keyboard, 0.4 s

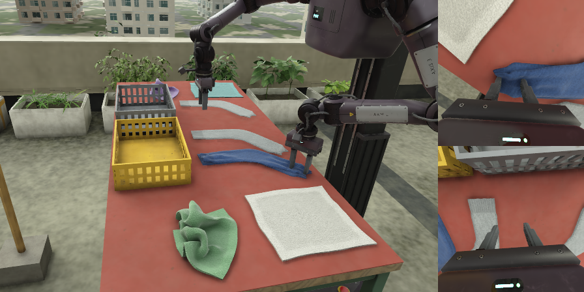R -42 491 1304, 0 100 -1, -27 1 96, 54. L 304 573 958, 0 100 0, -79 0 62, 42. Base. Camera 1391, 2 47 88, 100 -5 0

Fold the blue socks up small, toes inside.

L> d1 f5 w1 x10
